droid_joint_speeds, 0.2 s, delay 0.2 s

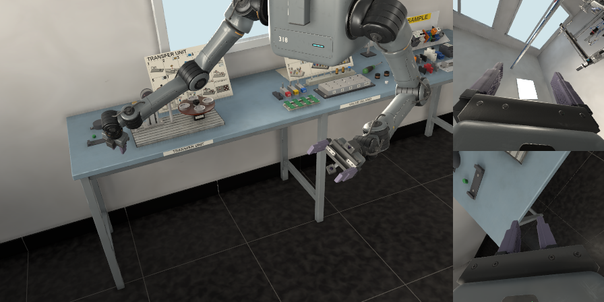R joints 29 29 -2 44 21 -83 -52, 466 -649 934, -26 -43 -87, -32 88 -34, 34. L joints -37 9 6 126 0 17 36, 424 291 1200, 96 -7 28, 18 90 -40, 94. Torso joints 618. Base. Camera 1266 748 1871, -60 -58 -55, -65 75 -9

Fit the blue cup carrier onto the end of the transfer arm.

[-0.01, 0.00, 0.00, 0.01, 0.00, 0.00, 0.00, 0.64, -0.01, 0.00, 0.01, 0.00, 0.00, 0.00, 0.00, 0.00, 0.000, -0.074, -0.243, -0.15]
